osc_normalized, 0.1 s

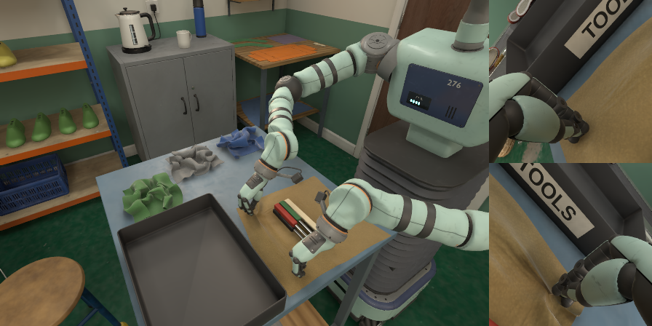R 649 -110 12, 2 0 -100, 100 0 2, 0, tips 12 43 103, 18 39 104, 3 37 105. L 650 97 12, 3 0 -100, -100 0 -3, 0, tips 11 -41 104, 18 -38 104, 3 -38 105. Base. Camera 933 328 576, -41 -68 -60, -85 53 -1

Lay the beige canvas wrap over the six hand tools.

[0.003, 0.000, 0.015, 0.000, 0.000, 0.000, 1.00, 0.000, 0.000, 0.000, 0.000, 0.000, 0.000, 0.000, 0.000, 0.000, 0.005, 0.001, 0.016, 0.000, 0.012, 0.000, 1.00, 0.000, 0.000, 0.000, 0.000, 0.000, 0.000, 0.000, 0.000, 0.000, 0.000, 0.000, 0.000]
